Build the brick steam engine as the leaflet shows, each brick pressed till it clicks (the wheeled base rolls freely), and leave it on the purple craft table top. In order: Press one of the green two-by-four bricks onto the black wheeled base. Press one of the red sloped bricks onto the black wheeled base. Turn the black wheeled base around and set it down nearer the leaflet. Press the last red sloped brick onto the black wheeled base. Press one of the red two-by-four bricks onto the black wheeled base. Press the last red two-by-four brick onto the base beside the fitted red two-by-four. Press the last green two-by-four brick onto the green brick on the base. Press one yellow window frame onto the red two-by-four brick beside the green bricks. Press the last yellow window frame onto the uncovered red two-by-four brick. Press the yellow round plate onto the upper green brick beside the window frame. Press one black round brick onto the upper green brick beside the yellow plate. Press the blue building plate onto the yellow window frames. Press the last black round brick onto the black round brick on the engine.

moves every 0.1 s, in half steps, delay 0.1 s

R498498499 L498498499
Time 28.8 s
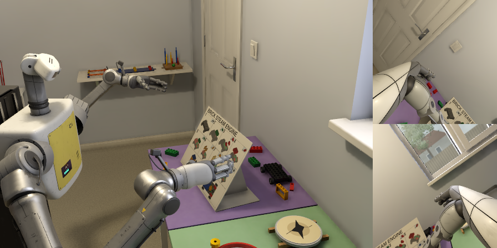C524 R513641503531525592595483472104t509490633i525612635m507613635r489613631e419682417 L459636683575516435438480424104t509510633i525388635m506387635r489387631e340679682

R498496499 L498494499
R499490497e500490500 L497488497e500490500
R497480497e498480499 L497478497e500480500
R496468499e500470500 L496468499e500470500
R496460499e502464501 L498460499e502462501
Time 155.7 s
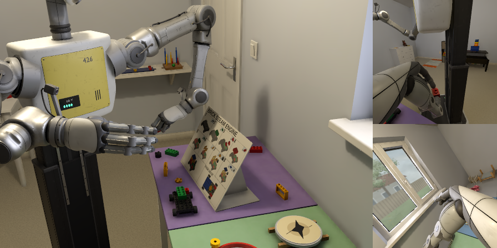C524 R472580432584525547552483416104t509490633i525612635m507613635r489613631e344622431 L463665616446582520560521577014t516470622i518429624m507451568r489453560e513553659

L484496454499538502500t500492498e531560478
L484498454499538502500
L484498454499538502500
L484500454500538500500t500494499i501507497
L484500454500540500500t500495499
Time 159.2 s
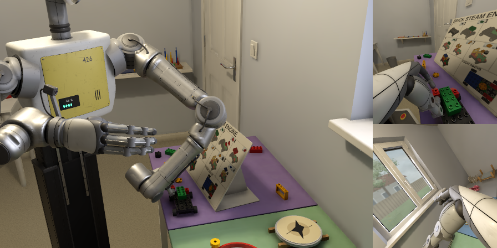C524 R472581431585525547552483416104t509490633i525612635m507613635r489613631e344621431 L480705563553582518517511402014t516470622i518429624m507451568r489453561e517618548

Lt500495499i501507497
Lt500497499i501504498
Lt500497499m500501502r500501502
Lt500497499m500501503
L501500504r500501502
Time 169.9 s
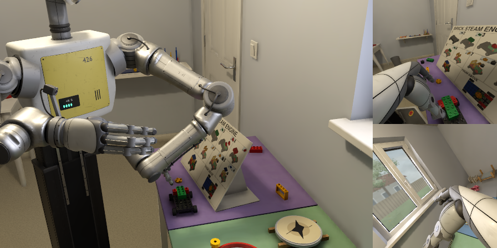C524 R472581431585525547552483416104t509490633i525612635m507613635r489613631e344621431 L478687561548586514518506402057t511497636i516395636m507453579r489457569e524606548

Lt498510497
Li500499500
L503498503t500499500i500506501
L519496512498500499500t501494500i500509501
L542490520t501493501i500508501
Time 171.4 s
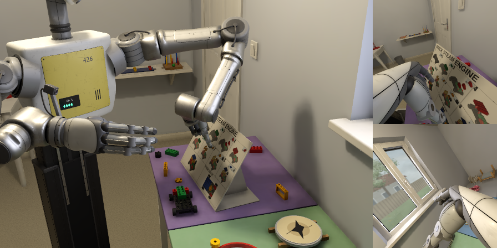C524 R472580431584525547552483416104t509490633i525612635m507613635r489613631e344621431 L517654576539592508525497403056t511498634i516400635m507453580r489456571e541561595

L577426537498498501500
L577428543498500501500
L577434549
L576440555500500500500
L573450565500500500500
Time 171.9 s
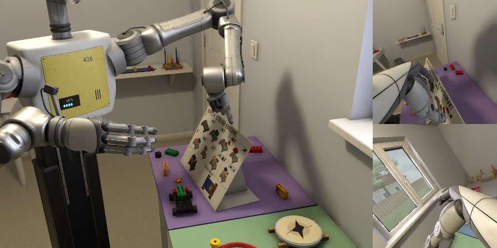C524 R472580432584525547552483416104t509490633i525612635m507613635r489613631e344621431 L539635589535593505526495404056t511498634i516400635m507453580r489456571e530544631

L570462574500500500500
L562482587
L552500594502502499500
L538520600
L527536601502502499500
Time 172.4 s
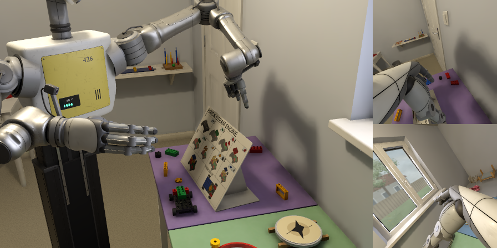C524 R472580432584525547552483416104t509490633i525612635m507613635r489613631e344621431 L555632612534594504525495403056t511498634i516400635m507453580r489456571e516544652

L517546599
L513550599502502501500e467508536
L511550599502504501500
L511550599
L512548601502502499500
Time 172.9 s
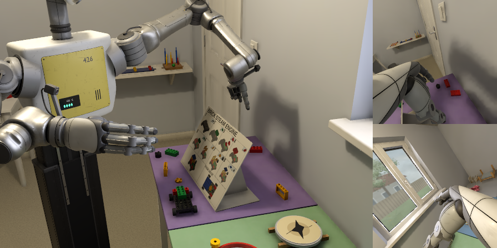C524 R472580432584525547552483416104t509490633i525612635m507613635r489613631e344621431 L559644635533594504523496403056t511498634i516400635m507453580r489456571e508545660

L515544600502502499500
L515542600502504499500
L517540601
L521538602502502499500e512494489
L523536602502504499500e525496478
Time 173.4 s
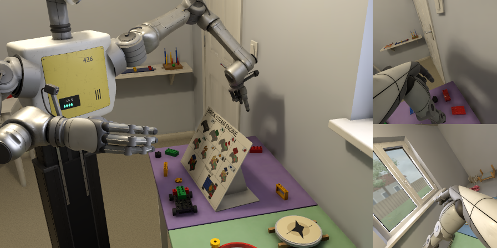C524 R472580432584525547552483416104t509490633i525612635m507613635r489613631e344621431 L565657665534594505521498402056t511498634i516400635m507453580r489456571e505544663

L521542600e535504473
L519550593
L513568577
L506586558e563562456
L498600529502502501500e561578455
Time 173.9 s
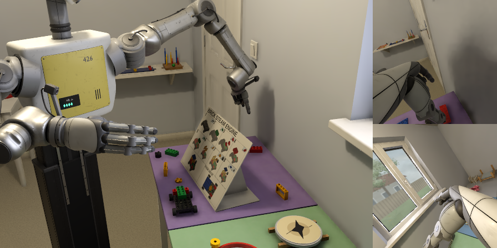C524 R472580432584525547552483416104t509490633i525612635m507613635r489613631e344621431 L569670686534594505519498402056t511498634i516400635m507453580r489456571e513548657

L487608502e553590459
L483606487
L482598482
L484576483
L488552484
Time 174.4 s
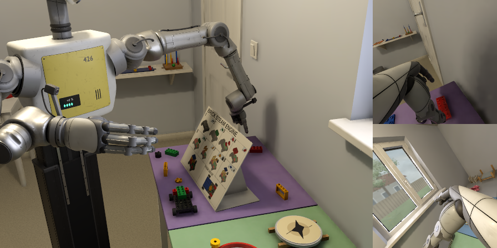C524 R472581432584525547552483416104t509490633i525612635m507613635r489613631e344621431 L567697686533594505518499402056t511498634i516400635m507453580r489456571e526569646

L492528491
hold
hold
hold
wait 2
L497496497
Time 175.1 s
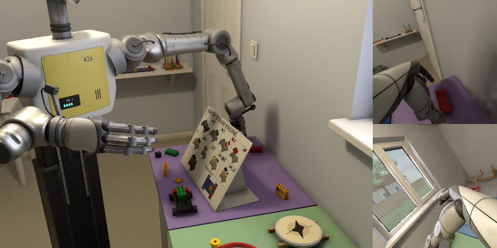C524 R472581432584525547552483416104t509490633i525612635m507613635r489613631e344621431 L566703685533594505518499402056t511498634i516400635m507453580r489456571e527576644

hold
hold
hold
L502518501t501497500i501503500
L508538500t501495500i501505500
L510544501t501495500i500505500
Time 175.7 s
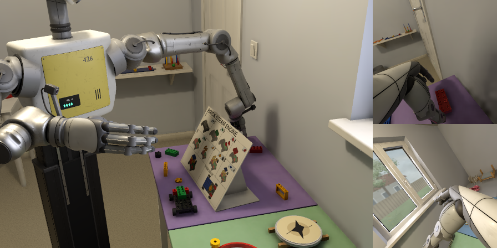C524 R472580432584525547552483416104t509490633i525612635m507613635r489613631e344621431 L566704684533594505518499402055t511497634i516401635m507453580r489456571e528577643

L508538502t501495500i500506500
L504526501t501495500i500506500
L502514501501500498500t501495500i500505500
L500504500t501496500i500505500
Lt501496500i500505500
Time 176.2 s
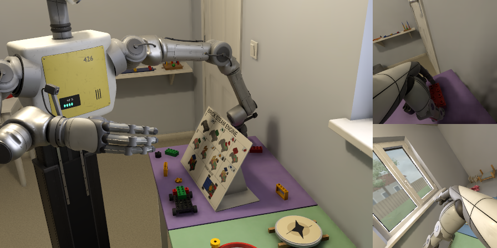C524 R472580432584525547552483416104t509490633i525612635m507613635r489613631e344621431 L569713685534594505519499402042t512489634i516410635m507453580r489456571e528588640

Lt500500501i500501500
Lt501485499i501515499m500500499r500500498
Lt502469494i503530494m500500496r500500497
Lt504458489i505541489r500500497
Lt503460490m500500497r500500497
Lt503459489i503542487m500500497r500500497
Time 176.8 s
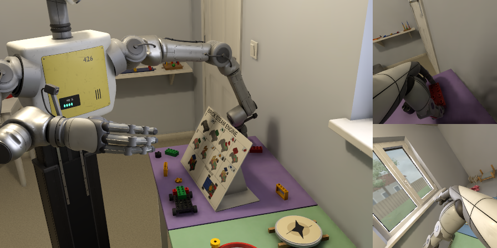C524 R472581432584525547552483416104t509490633i525612635m507613635r489613631e344621431 L569713685534594505518499402037t513486634i518413636m507453577r489456569e528588640

Lt504460489m500500497r500500497
Lt504460489m500500497r500499497
L496494499t504459489m500500497r500499497
L489474495t504459489m500500497r500499497
L481448488500498500500t504459489m500500497r500499497
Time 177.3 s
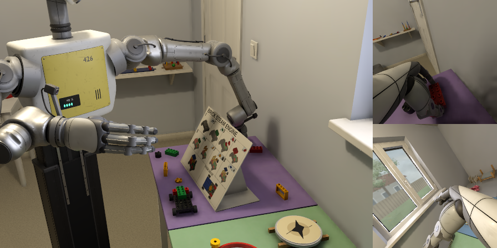C524 R472581432584525547552483416104t509490633i525612635m507613635r489613631e344621431 L569713684534594505518499402037t513486634i516413635m507453571r489455563e528586641

L472424473501494498500t504459489m500499497
L464412460501488498500t504459489r500499499
L462412452501480496500t504459489r500499499
L463418448502472494500t504459489
L464422444502470494500t504459489
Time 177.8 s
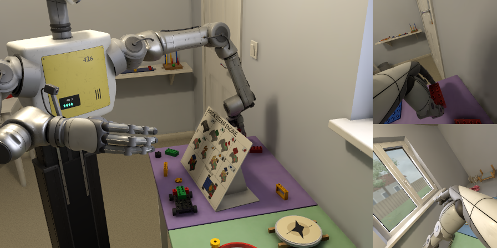C524 R472581432585525547552483416104t509490633i525612635m507613635r489613631e344621431 L562695677535593509527499404037t513486634i516413635m507452568r489454560e526567645

L464422444501468496500t504459489
L463422441501468496500t504459489
L463422441501470496500t504459489
L463422441501470496500t504459489
L463422439501470496500t504459489
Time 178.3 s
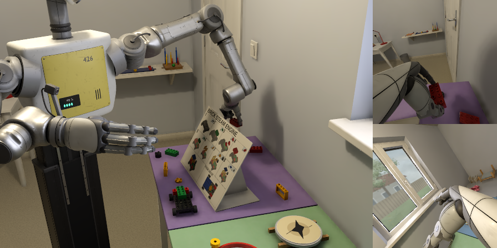C524 R472580432584525547552483416104t509490633i525612635m507613635r489613631e344621431 L553674662536591520552498415037t513486634i516413635m507452568r489453560e519553651

L462422437503470497500t504459489
L460424436502470499500t504459489
L458426436502468499500t503459489
L457430433502470499500t503459489
L453434430500470500500t503459489
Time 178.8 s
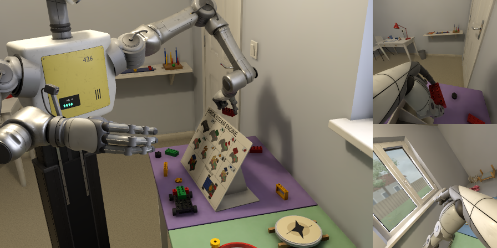C524 R472581432584525547552483416104t509490633i525612635m507613635r489613631e344621431 L543654646532590531573498432037t513486634i516413635m507452568r489453560e514546655

L449442425500470500500t503459489
L443456423500470500500t503459489
L438472420499472502500t503459489
L436496417499472502500t503459489
L438520418499472502500t503459489
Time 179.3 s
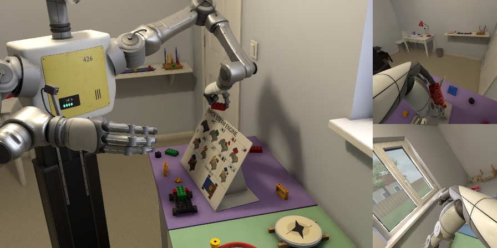C524 R472580432584525547552483416104t509490633i525612635m507613635r489613631e344621431 L529641627523589539588497453037t513486634i516413635m507452568r489453560e515545653

L443538417499472502500t503459489e554532441
L449548417498472501500t503459489e554534434
L453552416496472501500t503459489e550538433
L455556418495472503500t503459489
L457558419495474503500t503459489
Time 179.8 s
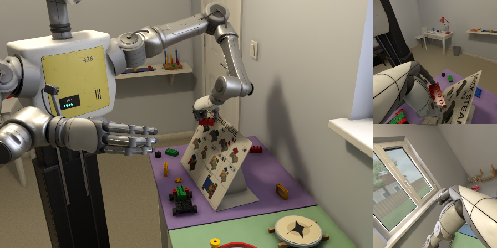C524 R472581431584525547552483416104t509490633i525612635m507613635r489613631e344621431 L515651605513589543597497476037t513486634i516413635m507452568r489453560e528554639

L459562418496474501500t503459489
L461564418494476500500t503459489
L463566419491476502500t503459489
L463566419491476502500t503459489e523556440
L464566421492476500500t503459489e517556440
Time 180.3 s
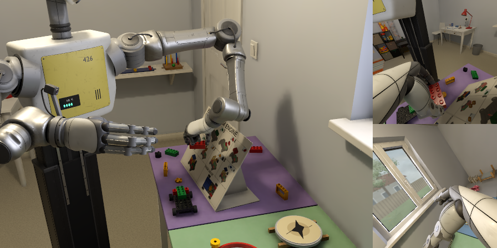C524 R472581431584525547552483416104t509490633i525612635m507613635r489613631e344621431 L505667584503591542600498498037t513486634i516413635m507452568r489453560e537568622

L464568421492476498500t503459489e513560441
L464568421492476500500t503459489
L464568421492476500500t503459489
L466570422490478499500t502459489
L470572429492482498500t502459489
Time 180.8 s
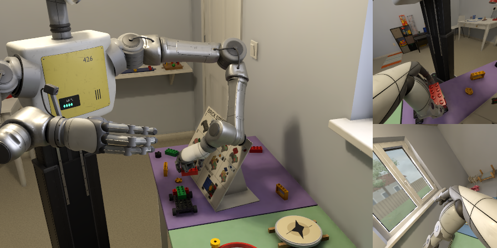C524 R472581431585525547552483416104t509490633i525612635m507613635r489613631e344621431 L496685563495593537598498519037t513486634i516413635m507452568r489453560e540584607

L473570440494488498500t502459489
L479560457t502459489
L487546473496498499500t502459489
L493526488t502459489
Lt502459489
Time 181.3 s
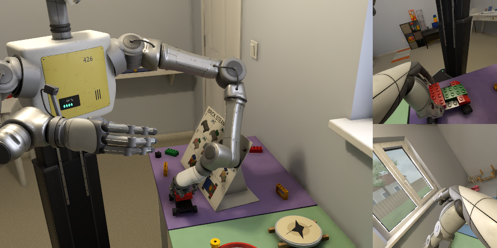C524 R472581431584525547552483416104t509490633i525612635m507613635r489613631e344621431 L490702549492594534596498528037t513486634i516413635m507452568r489453560e538599596

Lt502459489
Lt502459489
Lt502459489
L498500506500506500500t502459489
L497502510499512502500t502459489
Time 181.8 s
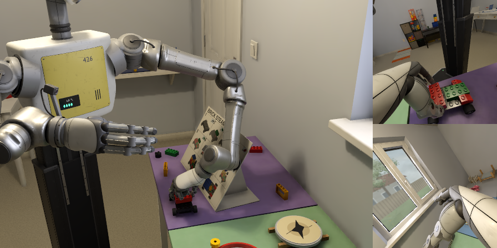C524 R472581431584525547552483416104t509490633i525612635m507613635r489613631e344621431 L490703549492594533596498528037t513486634i516413635m507452568r489453560e538600596

L498502508t502459489
L496502505500504500500t502459489
L497502503t502459489
Lt502459489
Lt502459489
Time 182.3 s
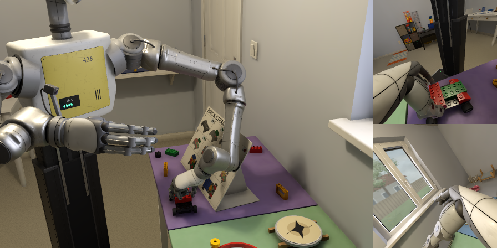C524 R472581431584525547552483416104t509490633i525612635m507613635r489613631e344621431 L490704550494594533597499523037t513486634i516413635m507452568r489453560e538600595

Lt502459489
Lt502459489
Lt502459489
L499498502t501459489
Lt501459489
L499500502t501459489
Lt501459489
Lt501459489
Lt501459489
Lt501459489
L498500501t501459489
L499502502t501459489
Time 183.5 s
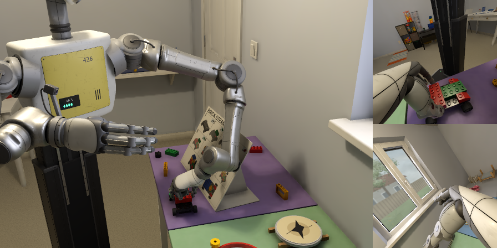C524 R472581431584525547552483416104t509490633i525612635m507613635r489613631e344621431 L490704550494594534597499523037t513486634i516413635m507452568r489453560e538601595

L499504502t501459489
L499506502t501459489i505542488
L498506501t501459489
L498506501t501459489
Lt501459489
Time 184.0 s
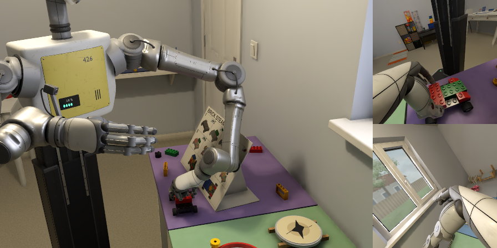C524 R472580431584525547552483416104t509490633i525612635m507613635r489613631e344621431 L490705550493594534597499523037t513486634i517413635m507452568r489453560e537601595

Lt501459489
Lt501459489
Lt501459489
L499508504t501459489
L501514504t501459489
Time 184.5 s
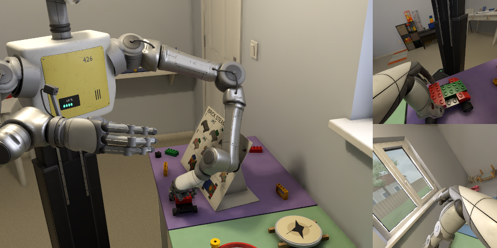C524 R472581431584525547552483416104t509490633i525612635m507613635r489613631e344621431 L490705550493594533597498523037t513486634i517413635m507452568r489453560e537601595

L500518506t501459489
L500522506499502498500t504459489
L500522506t504459489
L502520507t504459489
L502522509t504459489
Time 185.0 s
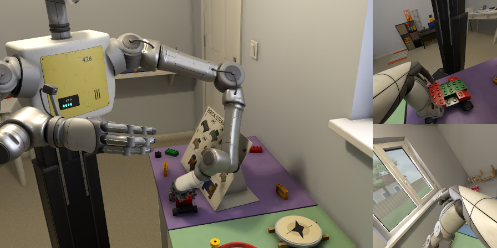C524 R472580431585525547552483416104t509490633i525612635m507613635r489613631e344621431 L490706550494594533597498523037t513485634i518413635m507452568r489453560e537602595

Lt504459489
Lt504460489
Lt504460489
Lt504460489
L500516506t501479497i501522497
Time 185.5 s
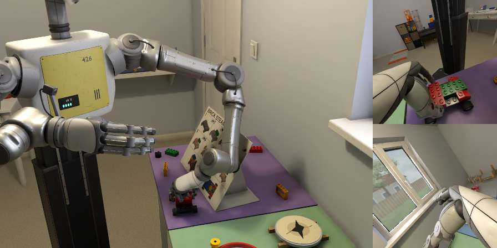C524 R472581431585525547552483416104t509490633i525612635m507613635r489613631e344621431 L490706550494594533597498523037t513485634i518413635m507452568r489453560e537602595

L498510506500502500500t500500501i500501500
L499504504t500501500i500499500
L499498504
L498492501500500500500i500500501
L498492501t500501500i501500500
